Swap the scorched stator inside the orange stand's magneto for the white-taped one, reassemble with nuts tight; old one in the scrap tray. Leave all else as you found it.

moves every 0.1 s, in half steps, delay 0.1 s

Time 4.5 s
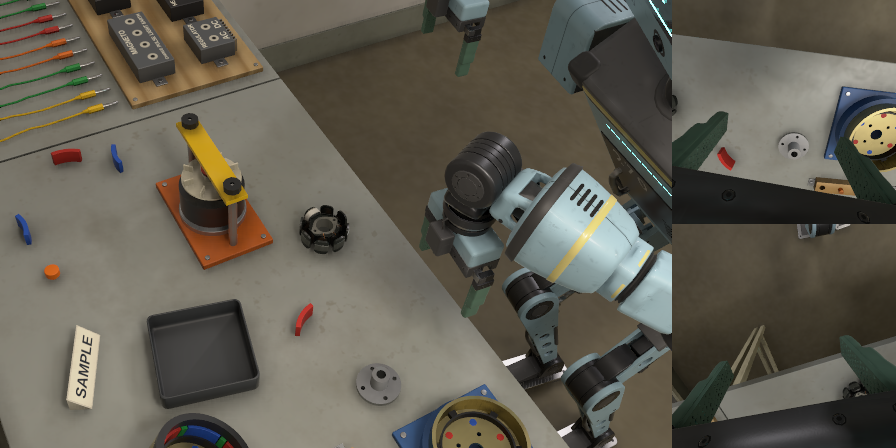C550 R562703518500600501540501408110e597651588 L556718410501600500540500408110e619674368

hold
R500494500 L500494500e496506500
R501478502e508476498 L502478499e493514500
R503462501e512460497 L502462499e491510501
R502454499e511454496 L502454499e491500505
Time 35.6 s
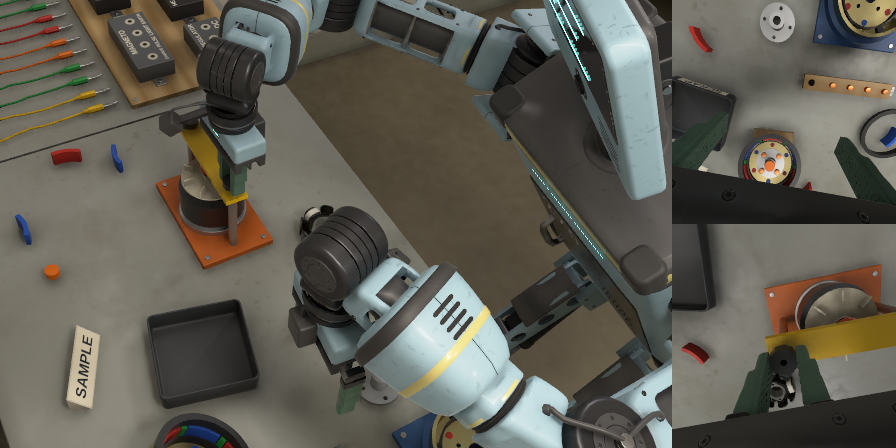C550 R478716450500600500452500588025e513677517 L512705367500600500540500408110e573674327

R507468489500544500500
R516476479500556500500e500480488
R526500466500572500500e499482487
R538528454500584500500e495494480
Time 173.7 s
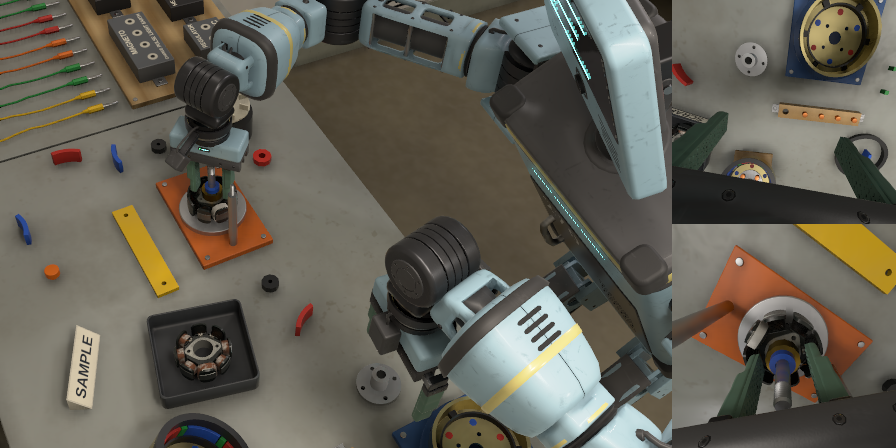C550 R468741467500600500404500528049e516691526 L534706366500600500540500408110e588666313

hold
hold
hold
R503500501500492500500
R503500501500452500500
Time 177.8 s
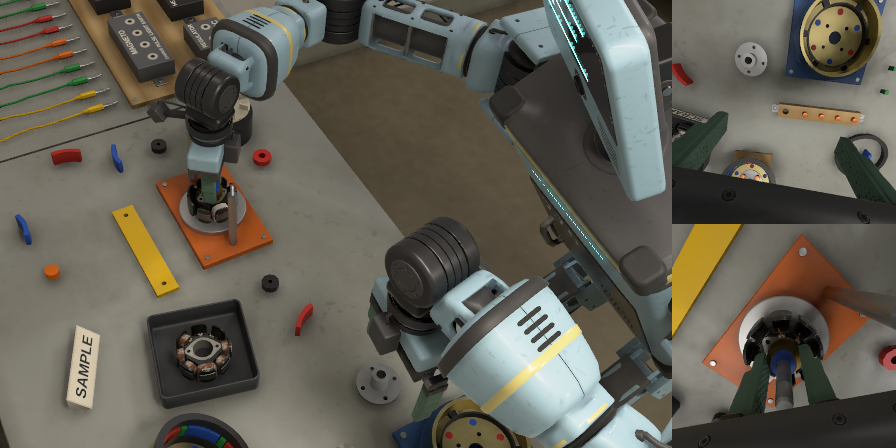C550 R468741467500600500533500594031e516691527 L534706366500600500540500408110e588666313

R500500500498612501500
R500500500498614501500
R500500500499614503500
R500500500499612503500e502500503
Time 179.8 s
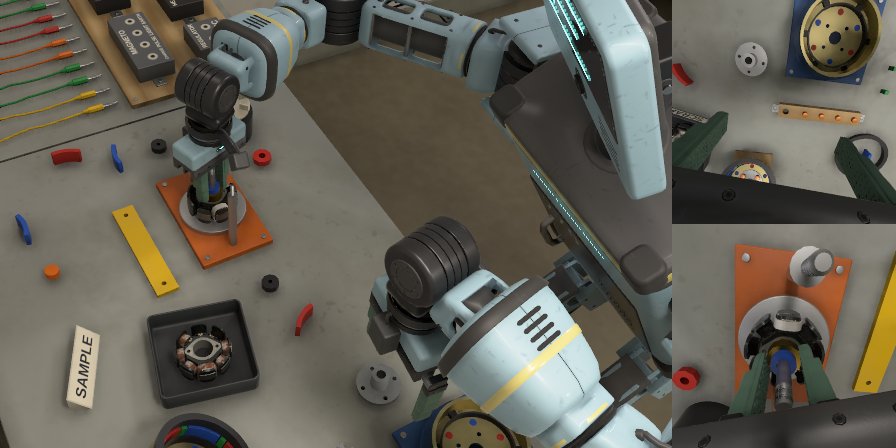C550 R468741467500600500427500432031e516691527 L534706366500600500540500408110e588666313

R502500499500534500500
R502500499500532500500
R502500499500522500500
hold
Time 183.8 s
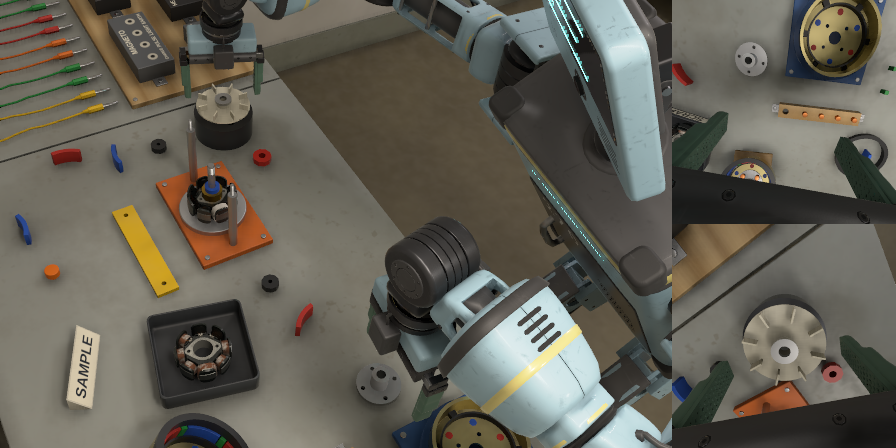C550 R469733519500600500599500516110e537688553 L534706366500600500540500408110e588666313

hold
R500504500
R500518500
R500534500
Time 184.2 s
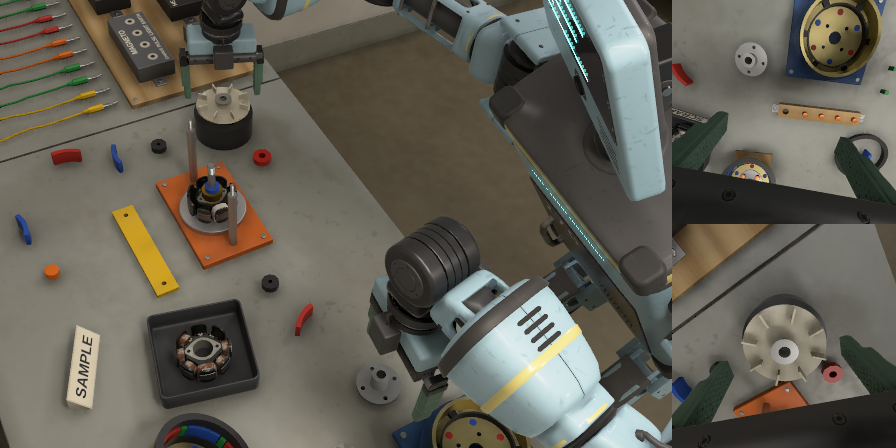C550 R469735519500600500599500516110e537689553 L534706366500600500540500408110e588666313

R500546500
R502550499
R502546499
R500538500
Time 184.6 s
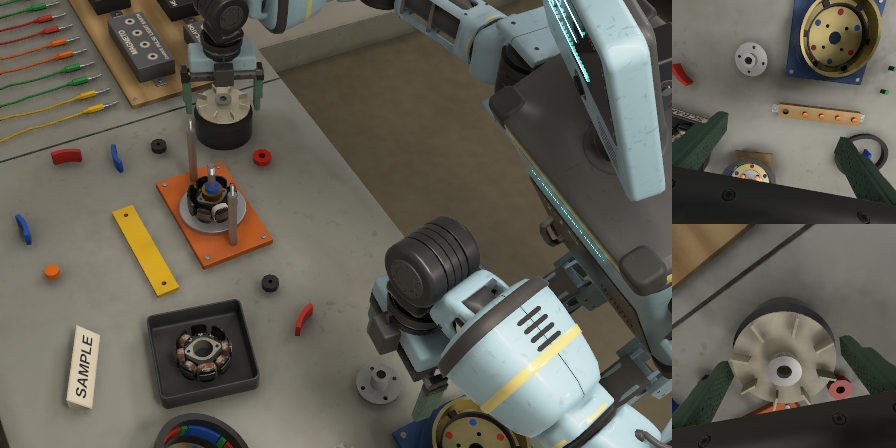C550 R469745519500600500599500516110e537691554 L534706366500600500540500408110e588666313

R500532500e497496499
R500524500500500500481e496496498
R500512500
hold
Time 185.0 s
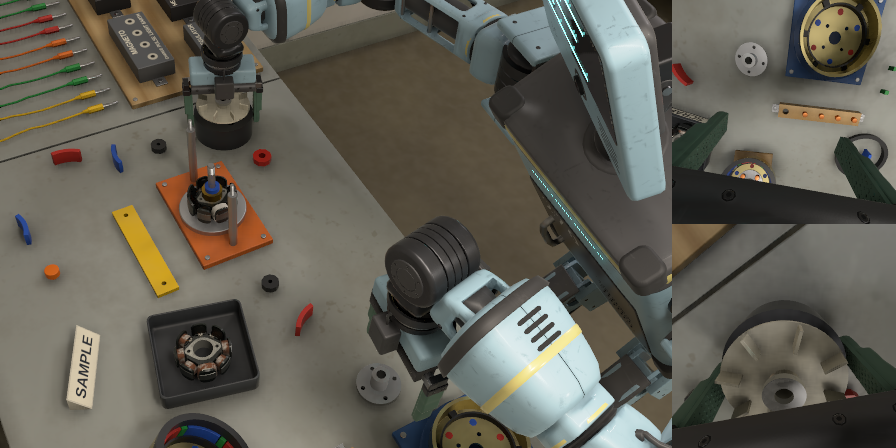C550 R469749519500600500599500516105e537691553 L534706366500600500540500408110e588666313

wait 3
R500488500
R499470498
R499434494
R500402484
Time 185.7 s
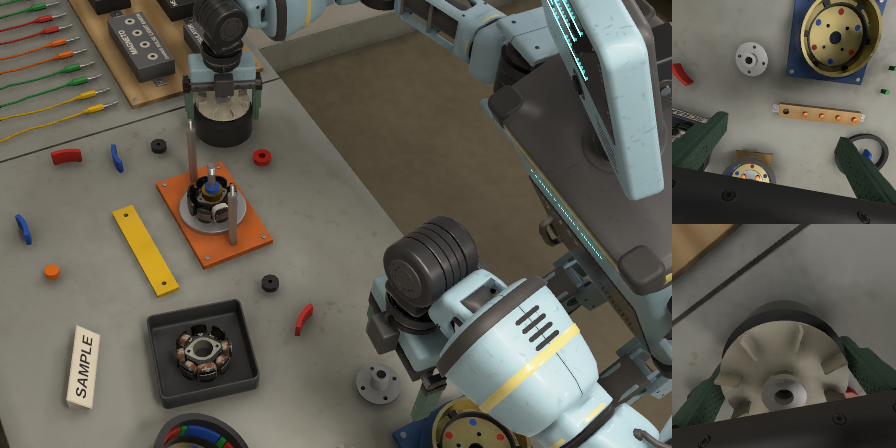C550 R469744519500600500599500516105e537690553 L534706366500600500540500408110e588666313

R499378470
R499374459
R499380443
R499390428
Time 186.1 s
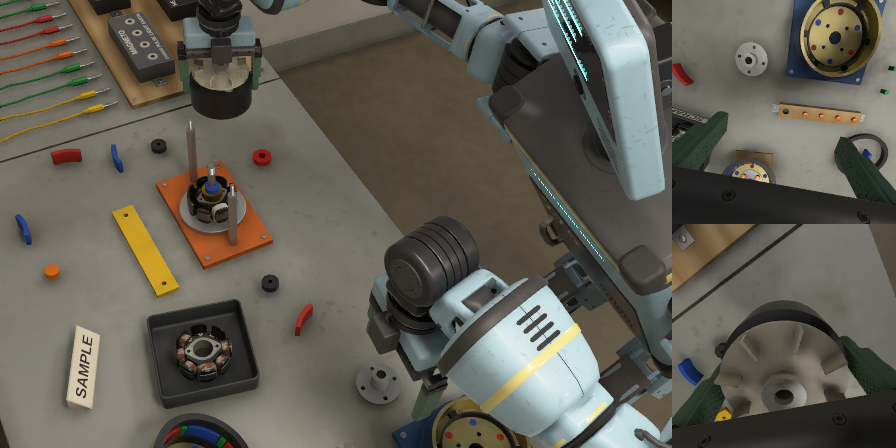C550 R469720511500600500599500516105e532685549 L534706366500600500540500408110e588666313

R500400414e456464445
R500412407e454456439
R500424398e459446436
R501438392501500502500e468436435
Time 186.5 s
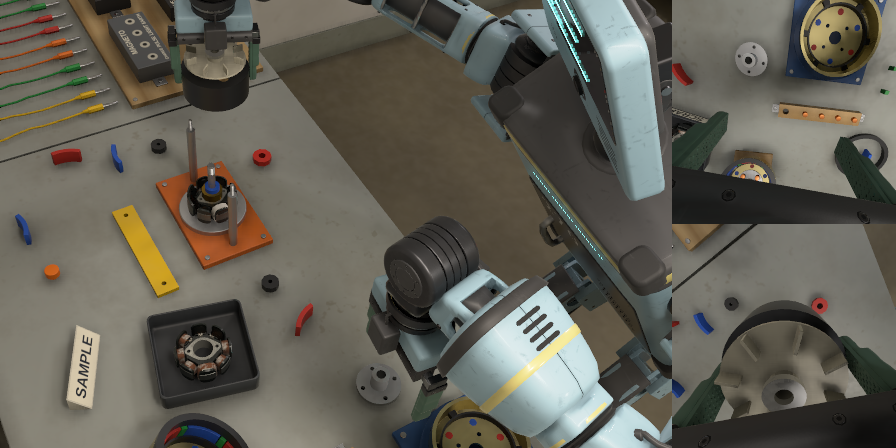C550 R468700488500600500599500516105e522677536 L534705366500600500540500408110e588666313

R500456391e476442435
R502478397e476464435
R501508423e480490454
R501538458e486514480
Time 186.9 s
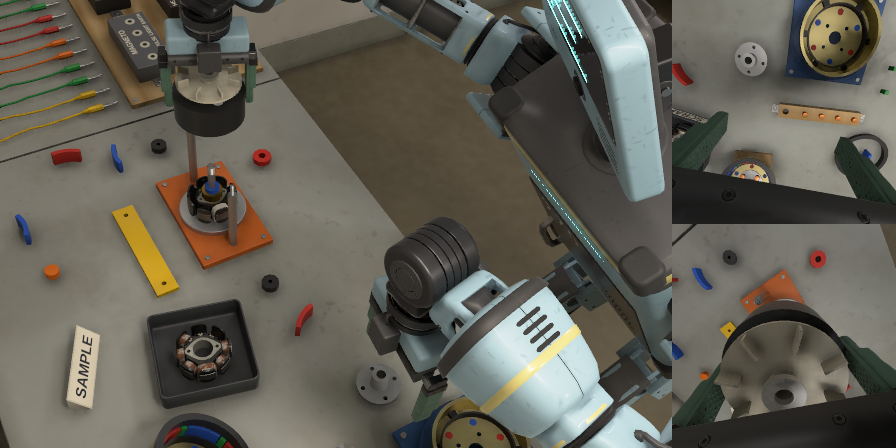C550 R468698469500600500599500516105e517668523 L534705366500600500540500408110e588666313

R501558486e495526503
R502562499e501524513
R501564502e500526512
R500560500e499528510
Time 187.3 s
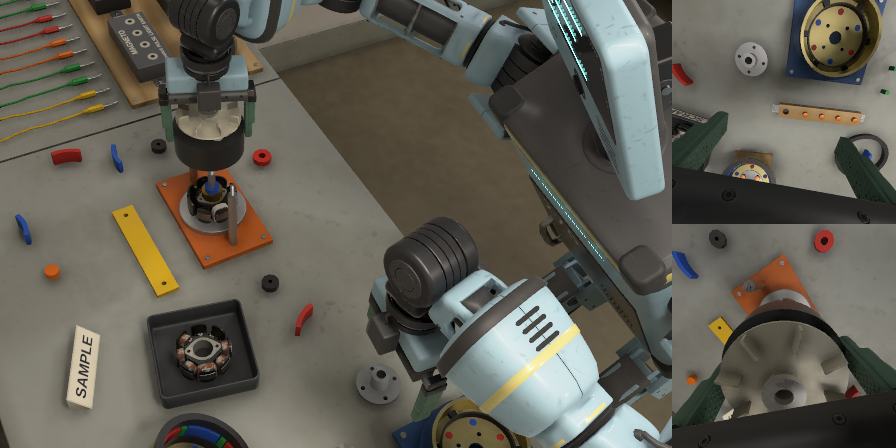C550 R468713467500600500599500516105e516674525 L534706366500600500540500408110e588666313

R503562501e503524512
R503560501e501522509
R503548501e501518506
R500528500e499508503
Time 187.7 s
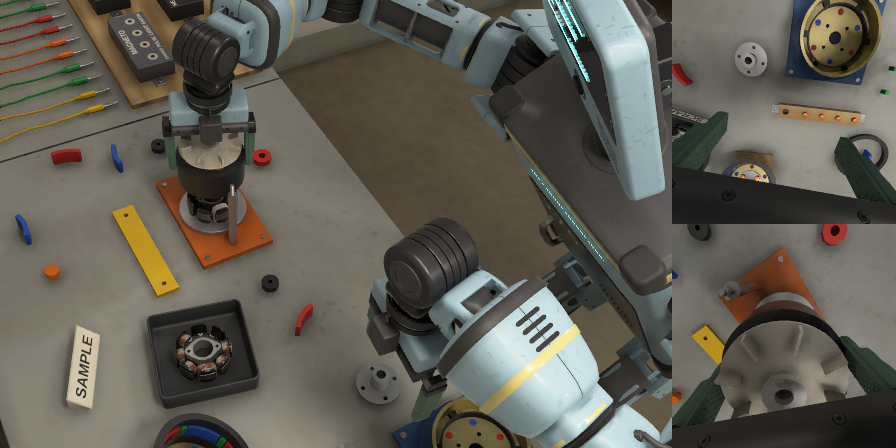C550 R468727467500600500599500516105e516680526 L534706366500600500540500408110e588666313

R502510499
R503498501
hold
hold
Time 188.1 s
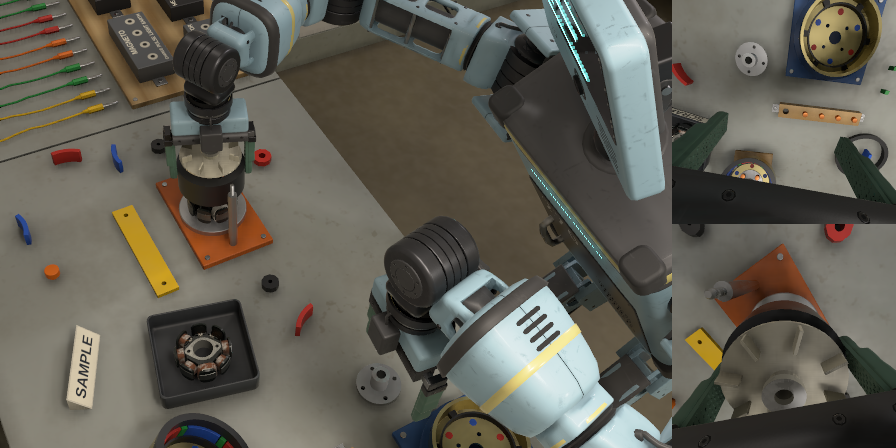C550 R468729468500600500599500516105e516680527 L534706366500600500540500408110e588666313

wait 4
R502492499
hold
hold
hold
R500492500
R499496498
R499500498
R502504499
R503504501
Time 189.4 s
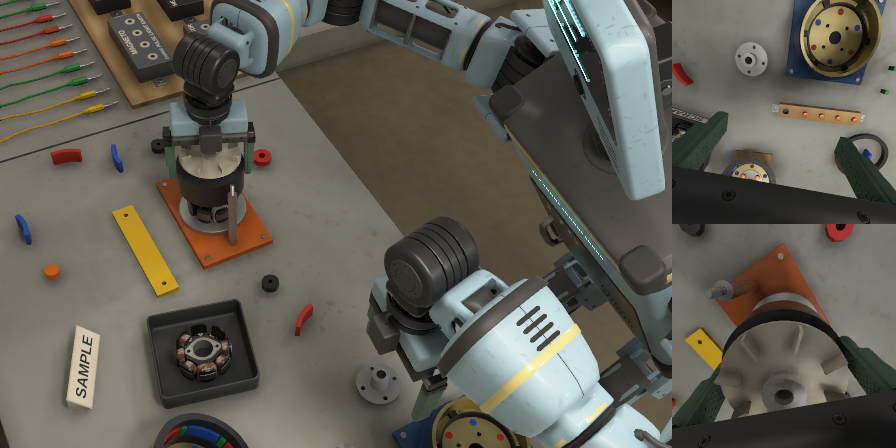C550 R468730467500600500599500516105e516681526 L534706366500600500540500408110e588666313

R503506501
R500506500
R500504500
R502502499
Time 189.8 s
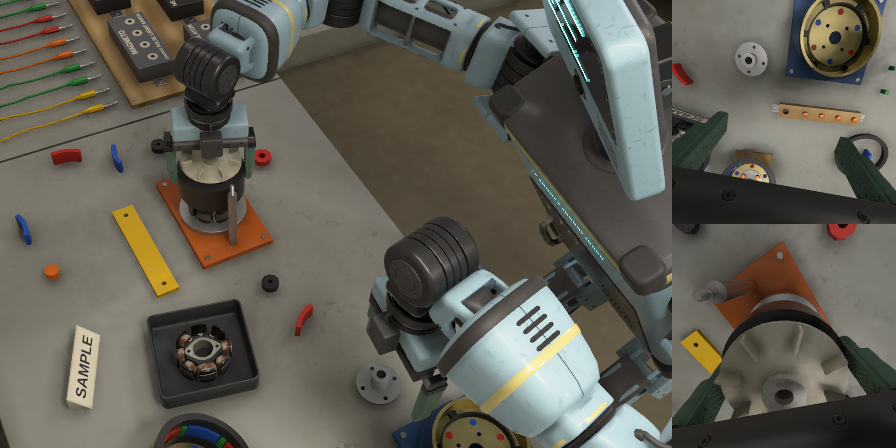C550 R468733467500600500599500516105e516682527 L534706366500600500540500408110e588666313

R502504499
R500504500
R501504502
R503504501
